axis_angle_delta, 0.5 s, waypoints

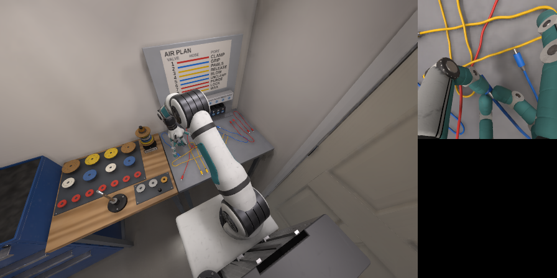R 605 51 70, -28 -17 -95, 87 37 -32, 11, tips 0 -11 129, 91 -30 144, 10 10 131, -11 11 132, -93 -30 144. Base. Camera 13 153 820, 57 -29 -77, -45 -89 0

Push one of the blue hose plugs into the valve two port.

position: 2.2 -2.5 3.9; rotation: -0.09 -0.43 0.90 39.0; gripper: 0.0; index: -0.1 0.1 0.0; middle: -0.4 -0.2 -0.3; ring: 0.4 -0.2 -0.3; little: 0.3 0.1 0.1
base: 0.0 0.0 0.0
